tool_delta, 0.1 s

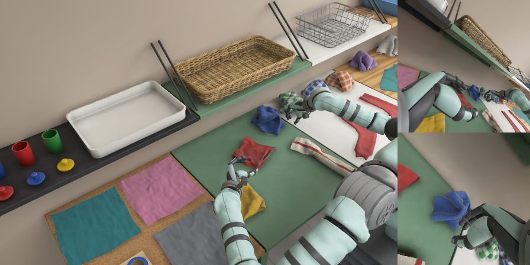R 371 956 1198, -6 100 7, -57 -9 81, 25, tips 13 21 105, 18 58 105, 4 58 106. L 133 820 799, 80 17 57, 58 0 -82, 45, tips 13 -11 104, 18 -68 105, 3 -68 105. Base. Camera 1028, -3 65 76, 100 4 0

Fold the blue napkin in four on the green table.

R491510512502499500501t500500500i500501500m500500500 L500500500500500500501t500500500i500500500m500500500 B500500500
